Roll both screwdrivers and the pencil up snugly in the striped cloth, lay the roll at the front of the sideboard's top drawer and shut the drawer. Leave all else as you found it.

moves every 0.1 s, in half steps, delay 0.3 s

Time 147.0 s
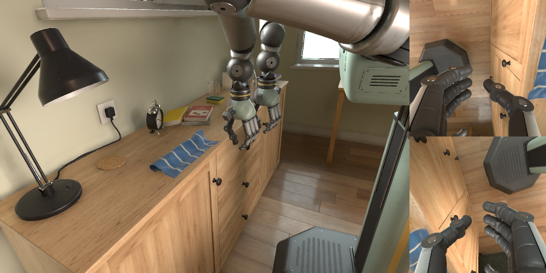C526 R555592457499600501578502437018t500481645i523517646m500517646r477517647e563483519 L528591428500600500422500563018t500519645i523483646m500483646r477483647e512486363

B461497477
B471498483
B483499490
hold
hold
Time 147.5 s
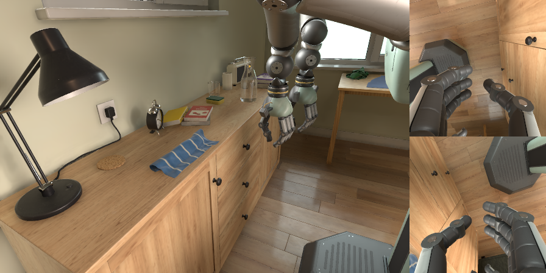C526 R584592456498600501571502429018t500481645i523517646m500517646r477517647e602483517 L554591430499600500429500571018t500519645i523483646m500483646r477483647e534486367

B500500500
Rt500496502i500507502m500505502r500507502
Rt500482505i500531505m500520505r500527504
Rt500460504i500560498m500539504r500557499
Rt500451500i500567488m500545500r500572484
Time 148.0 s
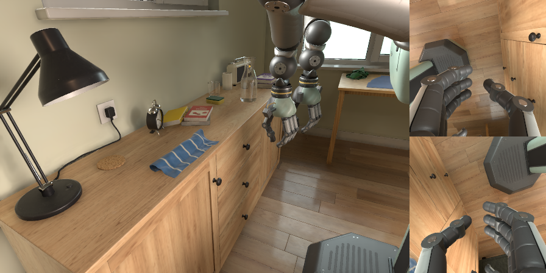C526 R586592456499600501570501428019t500481645i523517646m500517646r477517647e607483516 L556591430500600500430500571018t500519645i523483646m500483646r477483647e537486368

Rt500458495i500550483m500539495r500551485
Rt500473494i500526487r500533482
Ri500513491
Rt500494498i500510493r500510492
Rt500498499i500508493m500499500 Lt500501500m500499500r500499500
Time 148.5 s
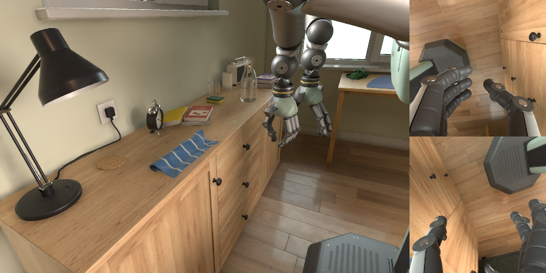C526 R587592456499600501570502428116t500433648i523589639m500567649r477590639e607483516 L557591430500600500430500571018t500519645i523483646m500483646r477483647e537486368

R493514519498510506500t500503499m500495500 L492498506500498500500t500504500i500496500m500496500r500496500
R482534545496524514500t500507499m500492500 L480498513501494502500t500508500i500493500m500492500r500492500
R477546560495530517500t500509500m500490500 L472498517501492502500t500510500i500490500m500490500r500490500
R474546564497532520500t500510500m500490500 L472498519501492502500t500512500i500489500m500488500r500488500
R475546562497532520500t500510500m500490500 L471498517501492502500t500512500i500488500m500488500r500488500
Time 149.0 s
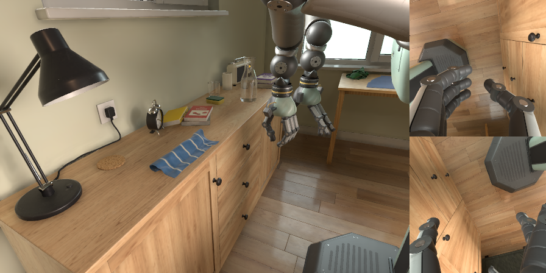C526 R586594458496600501566503425124t500427645i523599632m500569647r477602629e608484517 L555591430500600500429500571021t500520645i523481646m500481646r477481647e537486368

R475546560495532519500t500508500m500489500 L471498515501492502500t500510500i500490500m500491500r500491500
R475548560495532519500t500507500m500489500e531540546 L471496515501492502500i500494500m500494500
R475548562497532520500t500506500m500488500 L472496517501492502500r500497500
R474546559497532520500t500507499m500488500 L471498517502492501500
R475546560497532520500t500507499m500488500 L471498517502492501500
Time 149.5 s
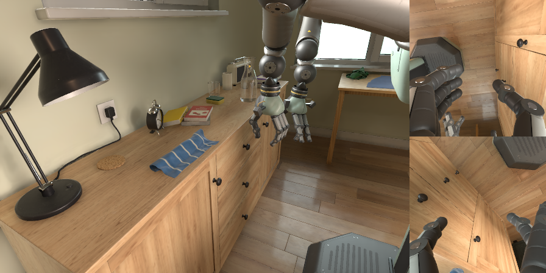C526 R578607475479598500539509408096t500441646i523598633m500554647r477603629e615495531 L547591435498600501424498565051t500535645i523466646m500466646r477466647e537487369

R475546560497532520500t500508499m500495500 L471498515501492502500
R474546557495532519500t500509500m500495500 L473498515501492502500
R474546559494532521500t500509500m500496500e547568532 L473498515501492502500
R475546560497532520500t500510500e544568529 L471498517501492502500
R475548560497532520500t500509500e533556517 L471498517501492502500
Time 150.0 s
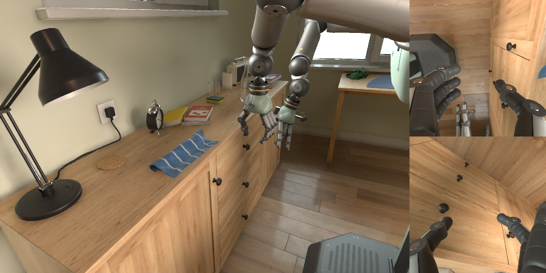C526 R570621491463593506507509401072t500450645i523598633m500539647r477603629e623507541 L538590440497600502419496559055t500537645i523465646m500464646r477464647e536488371

R472546557497530520500t500503500i500504497m500491499r500499500 L471498515501492502500e501500519
R474546559497532520500i500505496m500499500r500500499e531556508 L471498515501492502500e502500517
R474544557497532520500t500502500m500501500r500501499e535562508 L471496515501492502500e501500519
R485532541498522514500t500503500 L480498511502494501500
R493512517498508508500
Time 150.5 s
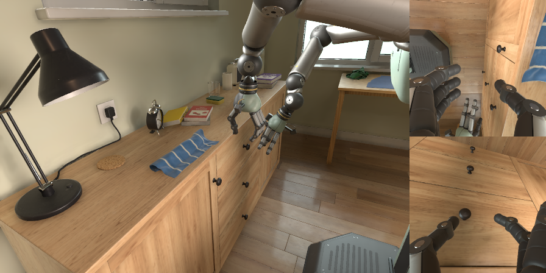C526 R562634508450585516476504403055t500460645i523599632m500532646r477601630e633523547 L530590445495600503415494552055t500537645i523465646m500464646r477464647e536488375

L501498498
Rr500499501
hold
hold
hold
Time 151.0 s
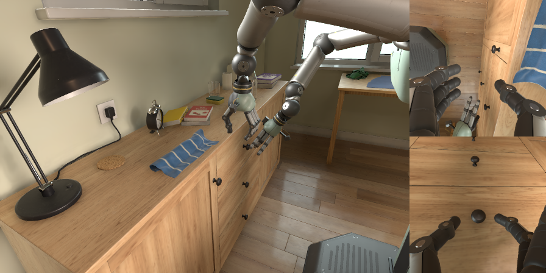C526 R559640515445581521463500407055t500462645i523602630m500535647r477603628e638531548 L526590447494600504413493549055t500537645i523465646m500464646r477464647e536488377

R497498497 L500500500
hold
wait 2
R484508506
R465518515
R458522518 L501498498
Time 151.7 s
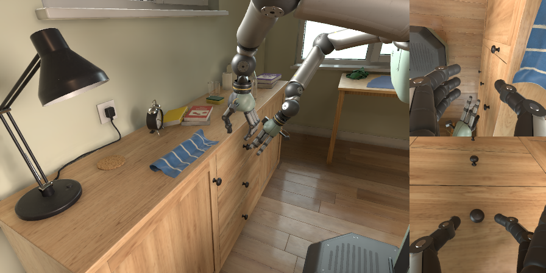C526 R558640515445581521463500407055t500462645i523602630m500535647r477602629e638531548 L526590447494600504413493549055t500537645i523465646m500464646r477464647e536488377

R460522516
R467518514
R474512514
R478508511
R483506508
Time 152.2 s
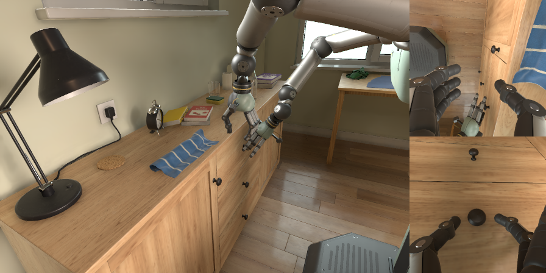C526 R550645519446581521463500407055t500462645i523602630m500535647r477602629e633535544 L526590447494600504413493549055t500537645i523465646m500464646r477464647e536488377

R487500509
R488500507
hold
Rt500498501
Rt500501501m500498500
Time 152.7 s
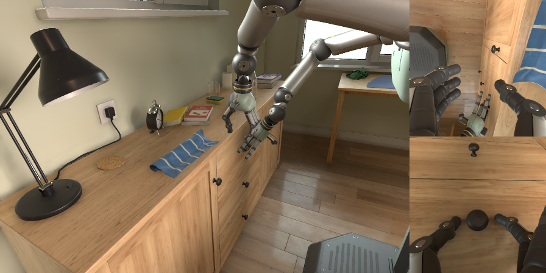C526 R546647521446582522463500407054t500464644i523602630m500535647r477602629e631537542 L526590447494600504413493549055t500537645i523465646m500464646r477464647e536488377

R490496506t500504501m500495500
R493496504
Rt500505500m500495500
Rt500505500m500495500
Rt500505500m500495500
